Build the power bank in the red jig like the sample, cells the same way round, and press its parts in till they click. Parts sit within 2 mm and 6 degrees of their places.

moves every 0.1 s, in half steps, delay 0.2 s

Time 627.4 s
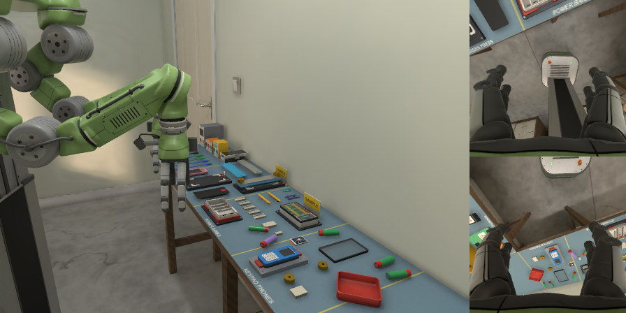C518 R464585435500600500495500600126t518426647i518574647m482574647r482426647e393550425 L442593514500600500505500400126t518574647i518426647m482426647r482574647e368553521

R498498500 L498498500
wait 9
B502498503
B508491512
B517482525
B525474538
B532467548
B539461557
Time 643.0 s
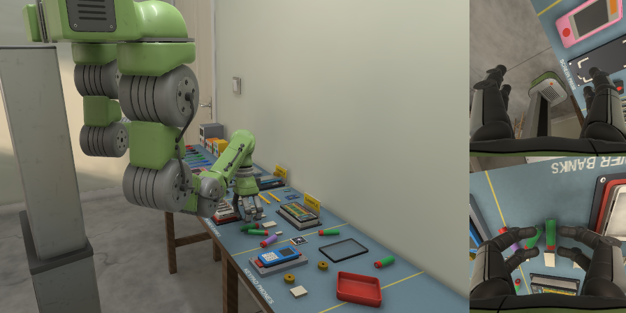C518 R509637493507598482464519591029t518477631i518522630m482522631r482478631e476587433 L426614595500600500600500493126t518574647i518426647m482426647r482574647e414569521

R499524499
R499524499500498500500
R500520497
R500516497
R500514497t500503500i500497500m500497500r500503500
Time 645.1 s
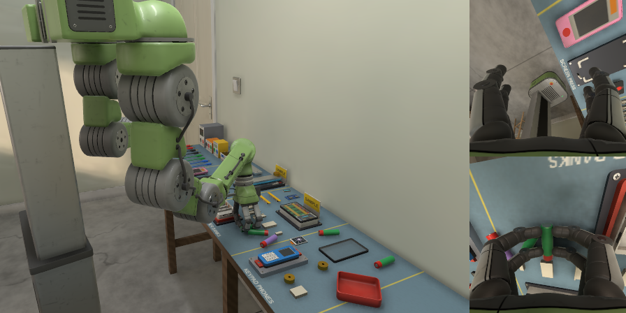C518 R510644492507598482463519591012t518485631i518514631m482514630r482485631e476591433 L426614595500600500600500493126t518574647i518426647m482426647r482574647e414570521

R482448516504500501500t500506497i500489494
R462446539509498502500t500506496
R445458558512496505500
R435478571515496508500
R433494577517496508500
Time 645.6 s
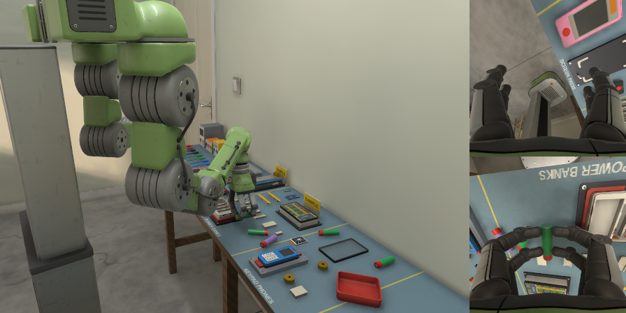C518 R505634498506599486462515591012t518485630i518513631m482513631r482485631e475587434 L426614595500600500600500493126t518574647i518426647m482426647r482574647e414569521

R433500574517496508500
R448508558513498506500
R466518534510498504500
R484520515
R494510503
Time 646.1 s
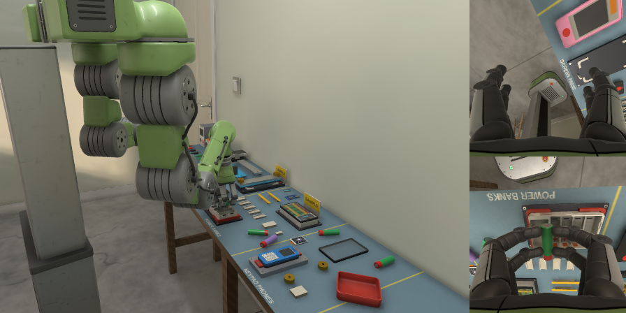C518 R489634517501600498459502591012t518485630i518513631m482513631r482485631e472588443 L426614595500600500600500493126t518574647i518426647m482426647r482574647e414570521

hold
R500498497501500501500
hold
hold
R499500499
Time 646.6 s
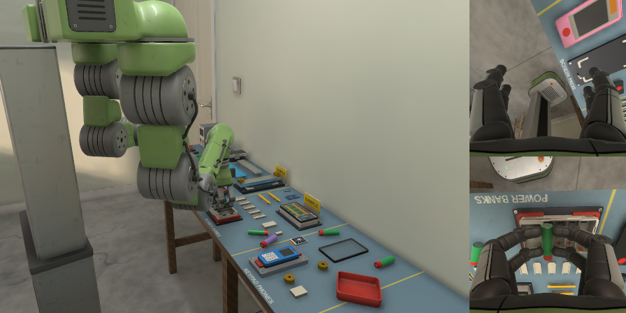C518 R487636518500600500458500591012t518485630i518513631m482513631r482485631e472589444 L426614595500600500600500493126t518574647i518426647m482426647r482574647e414569521

R497502500
R497504500
R499508499
R499510499
R499508499t500503498i500494497m500494497r500507497
R500504497t500499500i500499500m500499500r500501500
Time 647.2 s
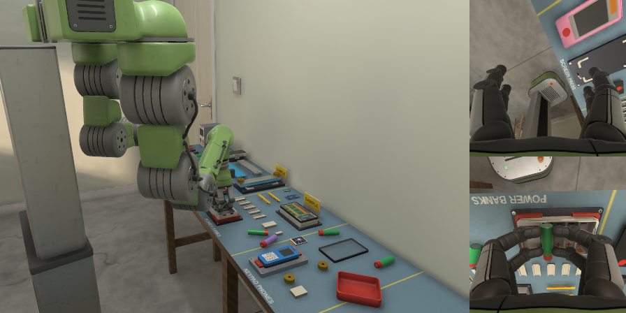C518 R487638518500600500458500591012t518485630i518513631m482513631r482485631e472590444 L426614595500600500600500493126t518574647i518426647m482426647r482574647e414569521

Ri500501500m500501500r500499500
Rt500498500i500502500m500502500r500498500
Rt500496500i500506500m500506500r500495500
Rt500497500
Rr500498499
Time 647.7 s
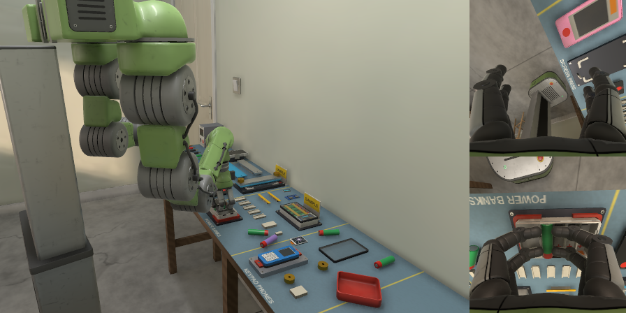C518 R487639518500600500458500591014t518484630i518514631m482514631r482485631e472590444 L426614595500600500600500493126t518574647i518426647m482426647r482574647e414569521

hold
R500496497
R500492497
R501488501t500506500i500495500m500495500r500505500
R505488510
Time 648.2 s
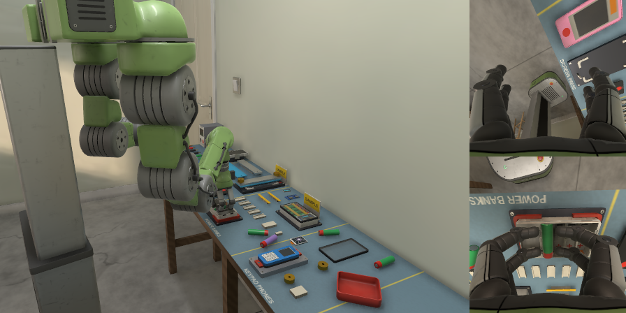C518 R487639518500600500458500591022t518481630i518519631m482519631r482481630e472590444 L426614595500600500600500493126t518574647i518426647m482426647r482574647e414569521

R506490511t500505500i500495500m500495500r500505500
R504494504t500503500i500495500m500494500r500505500
Rt500502500i500495500m500495500r500505500
Rt500503500i500495500m500494500r500505500
R498502496t500503500i500495500m500494500r500505500
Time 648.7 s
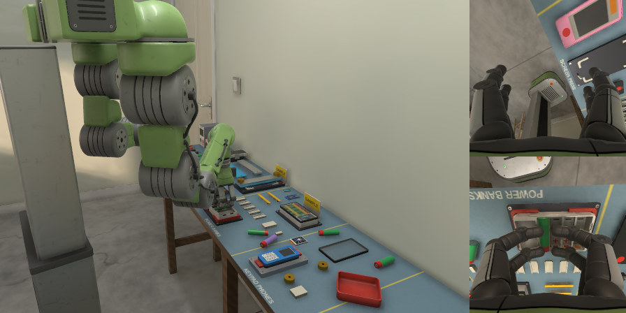C518 R488637521500600500458500591008t518488631i518512631m482512631r482488631e473589446 L426614595500600500600500493126t518574647i518426647m482426647r482574647e414570521

R497508497t500504500i500495500m500494500r500505500
R499514499t500504500i500495500r500504500
R500514497t500504500
R501514496t500500499i500498498m500496498r500502499
R501518496t500503498i500494496m500493496r500506498
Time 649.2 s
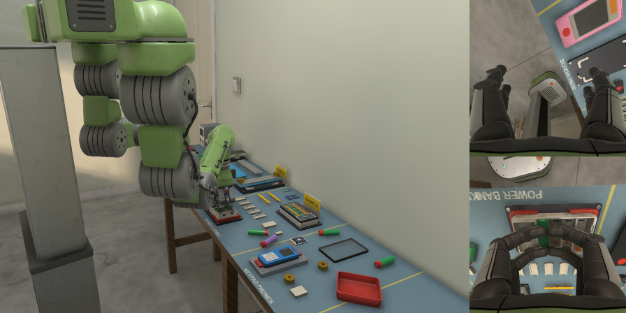C518 R488638521500600500458500591000t518492631i518506631m482506632r482493631e472589446 L426614595500600500600500493126t518574647i518426647m482426647r482574647e414569521

R501518496t500505497i500490494m500489493r500509496
Rt500506498i500489494m500487492r500511495
hold
Rt500505498
Rt500505497
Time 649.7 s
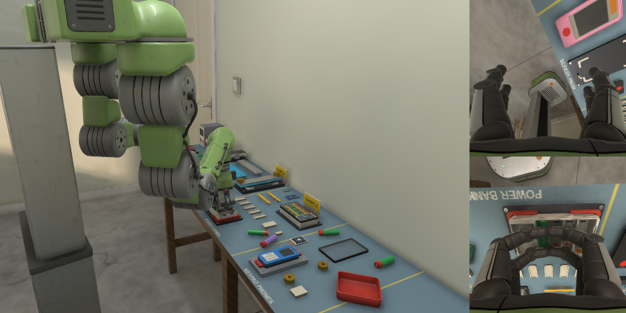C518 R488640521500600500458500591000t518494629i518505630m482506631r482495629e472590446 L426614595500600500600500493126t518574647i518426647m482426647r482574647e414570521

R502496491500502500500
R506474487500504500500
R520460472501512501500t500503498i500492495m500490493r500508495
R539464449504524501500t500496500i500502498m500501497r500498498
R552480428506532503500t500488501i500513500m500512499r500487500
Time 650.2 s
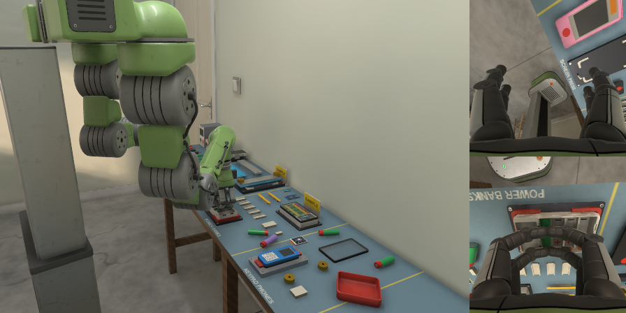C518 R489637519500600500461500592000t518494629i518505630m482506631r482495630e473590445 L426614595500600500600500493126t518574647i518426647m482426647r482574647e414570521

R558490421506536503500t500485502i500517501m500516500r500484501e508510437 Le500502503
R561498421506536500500
R561500423506536500500t500495500
R557502425506536500500i500503500
R556502427506534500500
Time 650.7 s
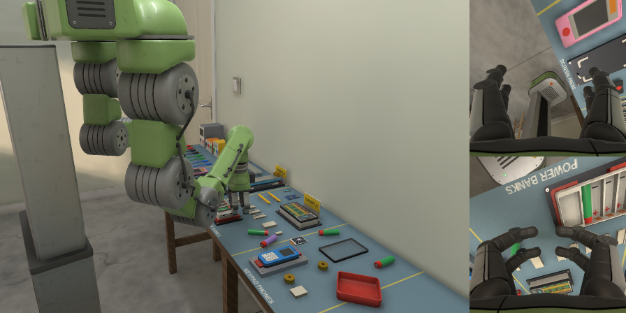C518 R504633501500600506489494599026t518478631i518520631m482520631r482480630e474592430 L426614595500600500600500493126t518574647i518426647m482426647r482574647e414570521

R547510437503528500500
R531522457501520499500
R517522478501510499500
hold
R500500497
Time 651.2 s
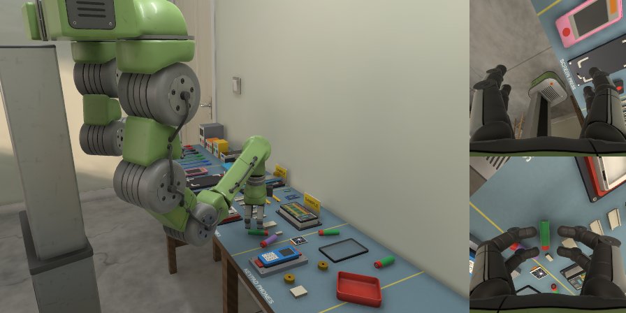C518 R515636486501599511514489598028t518478631i518522631m482522631r482478631e473596419 L426614595500600500600500493126t518574647i518426647m482426647r482574647e414570521

hold
hold
R500512497
R500526497
R501528499499500499500
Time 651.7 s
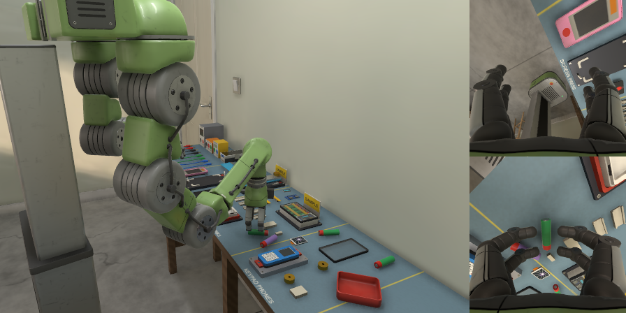C518 R516637486502599511515489598028t518478631i518522631m482522631r482478631e473597418 L426614595500600500600500493126t518574647i518426647m482426647r482574647e414570521

R501520499
R500516497500500500500
R500514497t500505500i500497500m500497500r500503500
R500510497t500507500i500495500m500495500r500505500
R500504497i500495500m500495500r500505500
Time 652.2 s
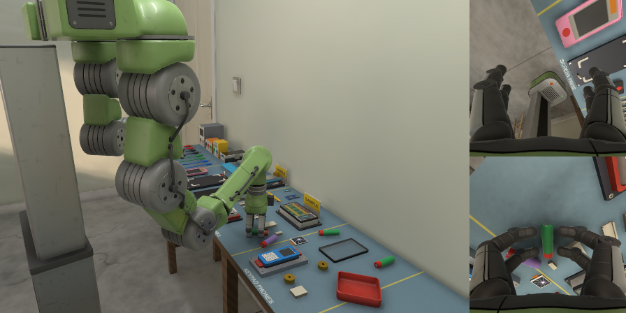C518 R516643486502599510515490598028t518478631i518522631m482522631r482478631e473599417 L426614595500600500600500493126t518574647i518426647m482426647r482574647e414570521

Ri500495500m500495500r500505500
R499500499t500502500i500495500m500495500r500505500
Rt500502500i500495500m500495500r500505500
Rt500503500i500495500m500498500r500505500
Rt500499500i500498499m500498499r500502499
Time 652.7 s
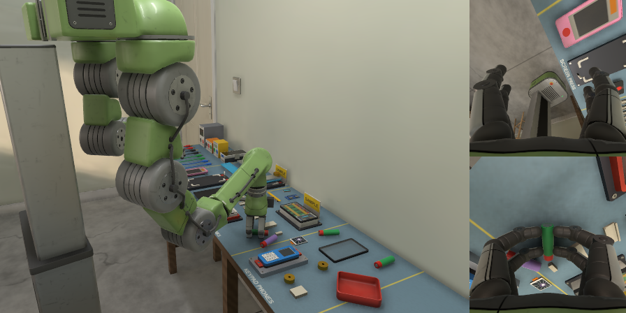C518 R516645486502599510515490598013t518485631i518515631m482515631r482486631e472599417 L426614595500600500600500493126t518574647i518426647m482426647r482574647e414570521

Rt500502498i500494496m500494496r500506496
Rt500505496i500490494m500490494r500510494
Ri500490494m500489494r500511493
hold
R498496496
R499476499
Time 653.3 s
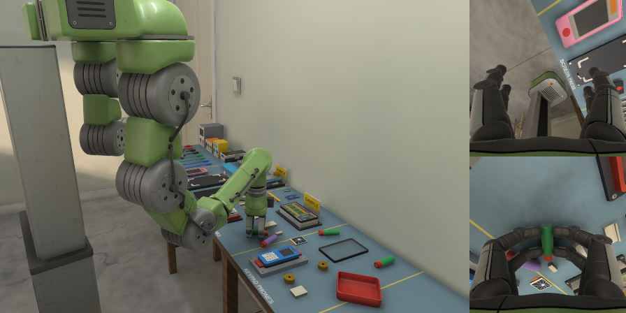C518 R516645486502599510515490598012t518485630i518514631m482514631r482486631e472599417 L426614595500600500600500493126t518574647i518426647m482426647r482574647e414570521

R496452504500498500500
R476444527497488500500
R453452555496476502500
R437468575494466500500
R430484583494462500500
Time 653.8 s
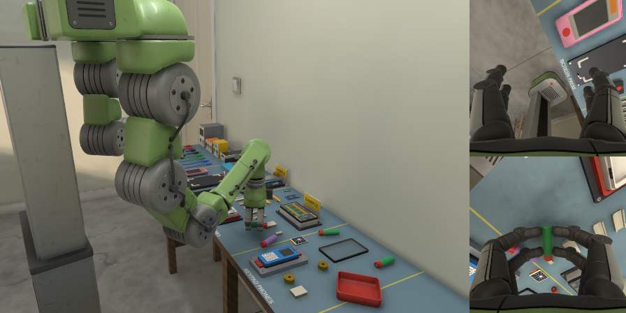C518 R514637488501600509511491599012t518485630i518513631m482514631r482486631e473597420 L426614595500600500600500493126t518574647i518426647m482426647r482574647e414570521

R429494584494462500500
R429496584494462500500
R430498583496462499500
R433500577496464499500
R449512556497474500500
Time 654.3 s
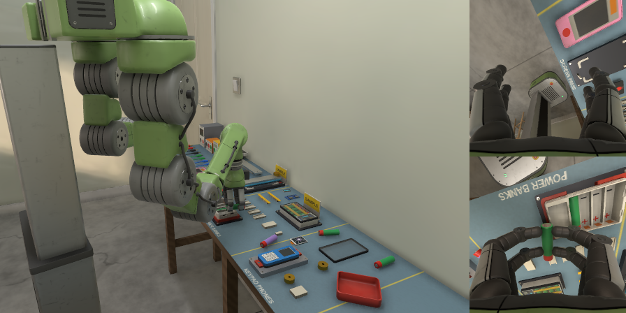C518 R498633507500600504482496598012t518485630i518513631m482514631r482486631e474591437 L426614595500600500600500493126t518574647i518426647m482426647r482574647e414570521

R469522534500484500500
R488518513
R497506503
hold
hold
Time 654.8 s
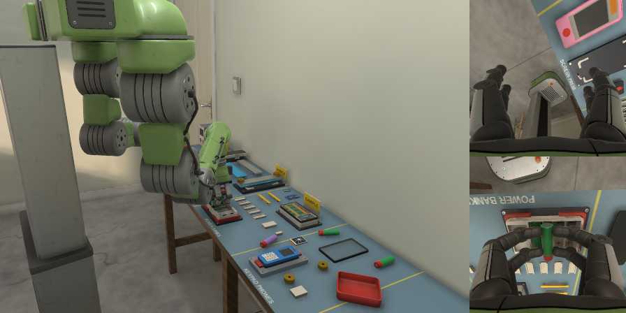C518 R485636523500600499459501591012t518485630i518514631m482514631r482486631e472587448 L426614595500600500600500493126t518574647i518426647m482426647r482574647e414570521

hold
R500500497
R500502497
R501506496
R501508496
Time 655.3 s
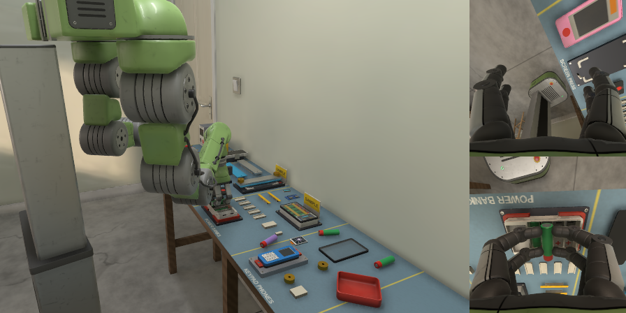C518 R485637523500600500459500591012t518485630i518513631m482514631r482486631e472588448 L426614595500600500600500493126t518574647i518426647m482426647r482574647e414570521

R500510497
R499510499
R499510499t500504498i500492496m500492496r500510495
R500506497t500502499i500497499m500497499r500504498
R500502497t500499500i500501500m500501500r500499500
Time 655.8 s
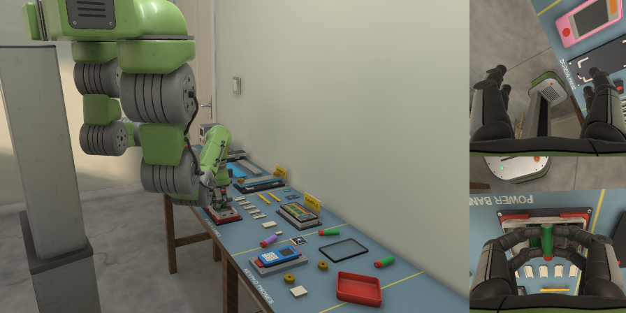C518 R485639523500600500459500591012t518485630i518514631m482514631r482486631e472588448 L426614595500600500600500493126t518574647i518426647m482426647r482574647e414570521

R500500497
Rt500497500i500502500m500502500r500498500
Rt500497500i500503500m500503500r500497500
Rt500496500i500504500m500504500r500496500
hold
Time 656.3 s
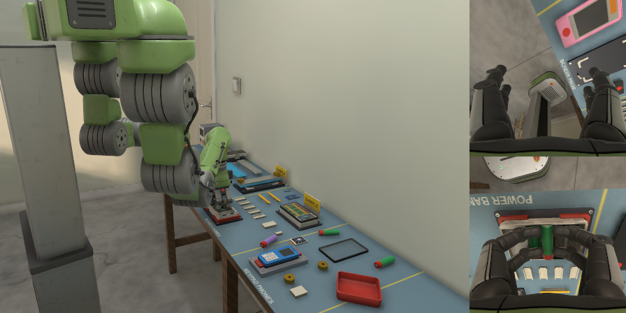C518 R485640523500600500459500591014t518484630i518514631m482515631r482485631e472589448 L426614595500600500600500493126t518574647i518426647m482426647r482574647e414570521

R500498497
R500490497t500498500r500498500
R500482497t500503501i500497500m500497500r500502500
R506480500t500506501i500495500m500495500r500505500
R510486501t500506500i500495500m500495500
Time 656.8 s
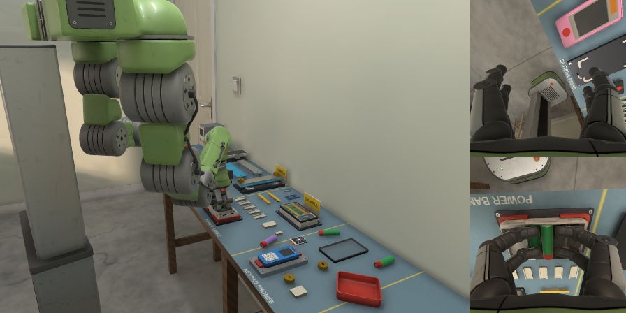C518 R485640523500600500459500591022t518480630i518518631m482519631r482481631e472589448 L426614595500600500600500493126t518574647i518426647m482426647r482574647e414570521

R508490500t500504500i500495500m500495500r500505500
R504494498t500503500i500495500m500495500r500505500
Rt500503500i500495500m500495500r500505500
R499502499t500504500i500495500m500495500r500505500
R499506499t500504500i500495500m500495500r500505500
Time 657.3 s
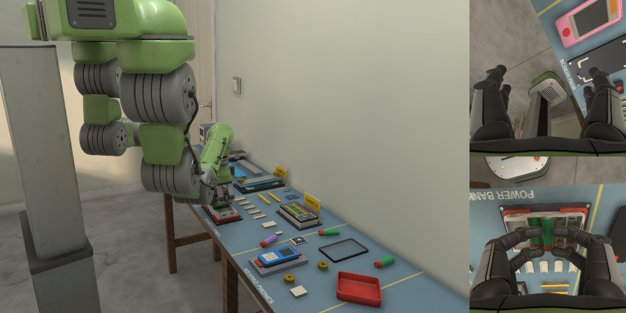C518 R487637524500600500459500591008t518487631i518512631m482512631r482488631e472587449 L426614595500600500600500493126t518574647i518426647m482426647r482574647e414570521

R500510497t500504500i500495500m500495500r500505500
R498512496t500504500r500504500
R498514496t500501499i500498499m500498499r500502499
R498516496t500503497i500494496m500493496r500506496
R498518496t500506496i500490494m500490494r500510494
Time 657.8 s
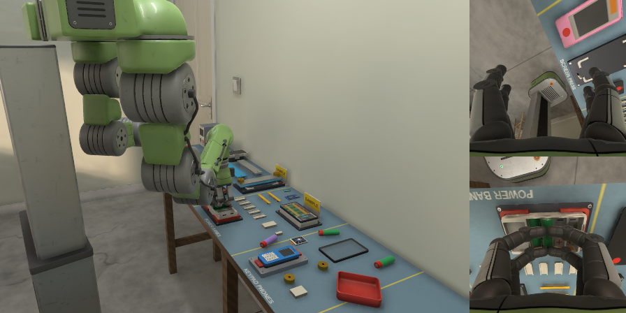C518 R487638524500600500459500591000t518492631i518505631m482506631r482493631e472588449 L426614595500600500600500493126t518574647i518426647m482426647r482574647e414570521

R498516496t500507496i500489494m500488494r500511494
Rm500489494
hold
R500508494
R500504494
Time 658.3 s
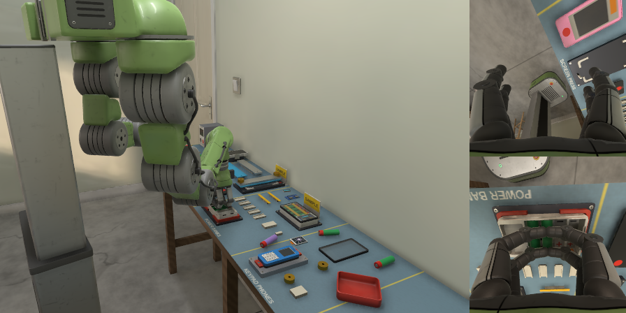C518 R486640524500600501459499591000t518493630i518504630m482505630r482494630e472588449 L426614595500600500600500493126t518574647i518426647m482426647r482574647e414570521

R507484490
R516462485
R544458467t500502498i500496496m500495496r500506496
R572472447t500493501i500508499m500506499r500494499
R589488435t500486501i500517500m500515500r500485500
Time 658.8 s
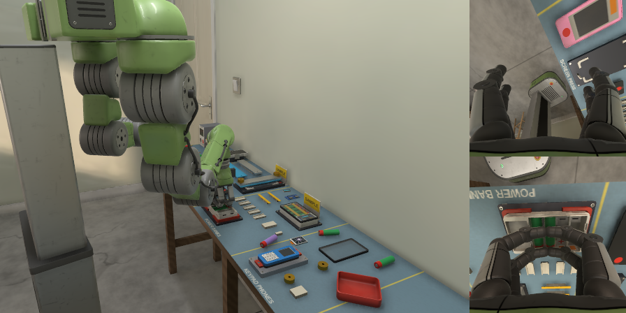C518 R488637523500600500459500591000t518493630i518504630m482505630r482494630e473588448 L426614595500600500600500493126t518574647i518426647m482426647r482574647e414570521

R595494435497498500500t500487502i500517501m500515501r500485501
R596500433t500492500m500511501
R595500435500498500500
R593500433r500498500
R594498432499498499500
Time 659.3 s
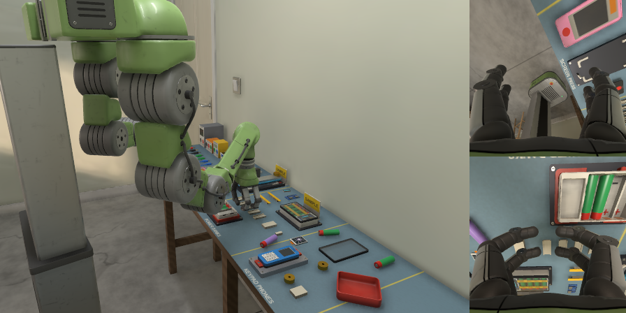C518 R511633507500600500458500591025t518479631i518520630m482520631r482480631e480589439 L426614595500600500600500493126t518574647i518426647m482426647r482574647e414570521

R594498432
R593500433
R595500435500498497500
R595498435
R593498433499498499500
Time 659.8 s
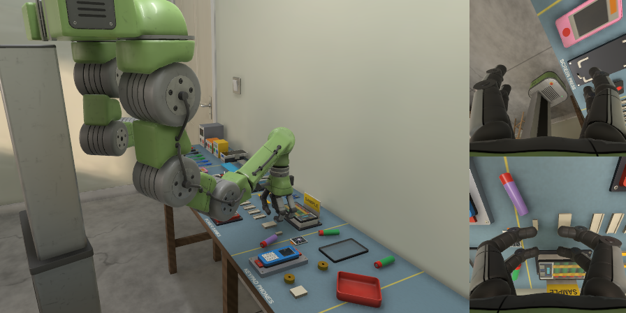C518 R536633490499600500457500590028t518478631i518522630m482522631r482478631e488588433 L426614595500600500600500493126t518574647i518426647m482426647r482574647e414570521

R594500432
R594498432500498500500
R593498433
R593498433
R593498433500498497500
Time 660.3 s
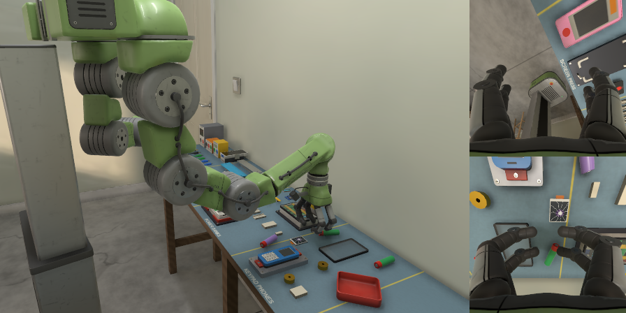C518 R561633473499600500455500589028t518478631i518522630m482522631r482478631e499585429 L426614595500600500600500493126t518574647i518426647m482426647r482574647e414570521

R595498435
R593498433
R590500436
R585502439500498497500
R564510453
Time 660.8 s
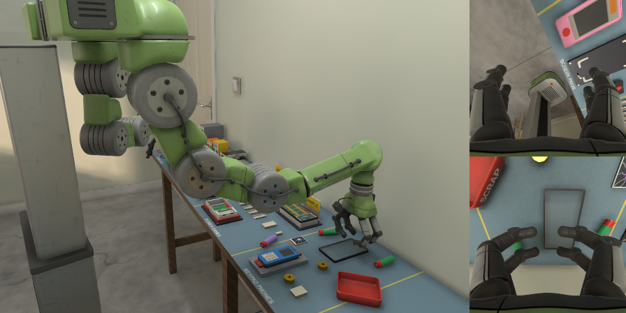C518 R586634456499600500454500589028t518478631i518522630m482522631r482478631e516578426 L426614595500600500600500493126t518574647i518426647m482426647r482574647e414570521

R540520471
R516518488
hold
hold
R497498500500500500500
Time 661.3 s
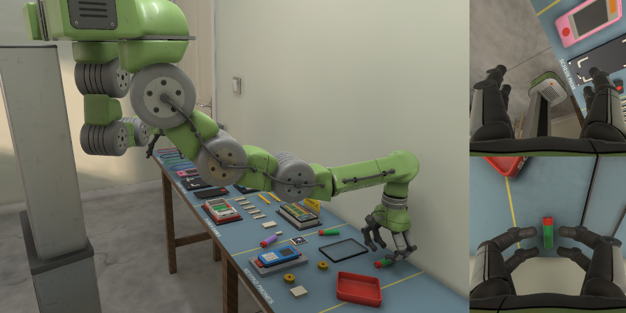C518 R602637445500600500453500589028t518478631i518522630m482522631r482478631e527571423 L426614595500600500600500493126t518574647i518426647m482426647r482574647e414570521

hold
hold
hold
hold
hold
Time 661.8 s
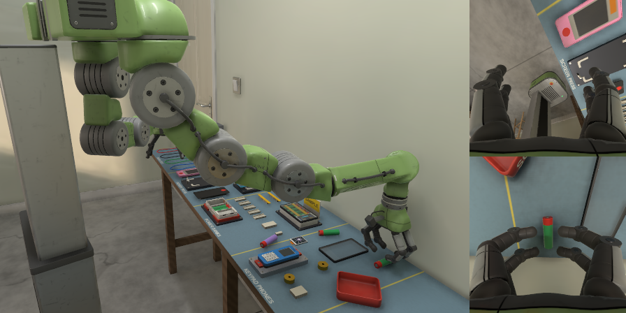C518 R602637446500600500453500589028t518478631i518522630m482522631r482478631e528571423 L426614595500600500600500493126t518574647i518426647m482426647r482574647e414570521

R497496500
hold
R497498500
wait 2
R501512499
R503524500
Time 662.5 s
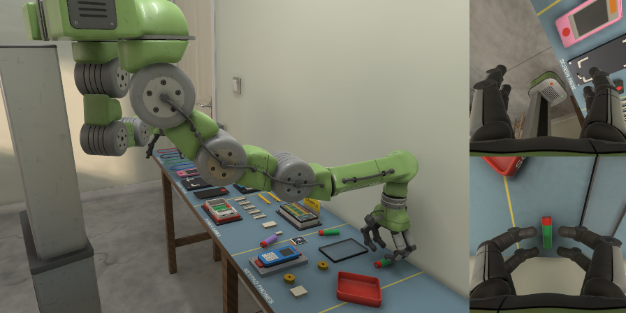C518 R601637446500600500453500589028t518478631i518522630m482522631r482478631e527571424 L426614595500600500600500493126t518574647i518426647m482426647r482574647e414570521

R500526500
R500520500
R499516499
R497514497t500504500i500498500m500497500r500503500
R497508497t500506500i500495500m500495500r500505500
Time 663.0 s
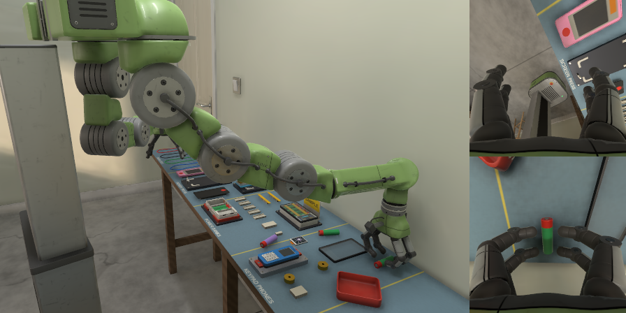C518 R602643446500600500453500589028t518478631i518522630m482522631r482478631e529570424 L426614595500600500600500493126t518574647i518426647m482426647r482574647e414570521

R499504499m500495500r500505500
Rt500503500i500495500m500495500r500505500
Rt500502500i500495500m500495500r500505500
Rt500502500i500495500m500495500r500505500
Rt500503500i500495500m500495500r500505500
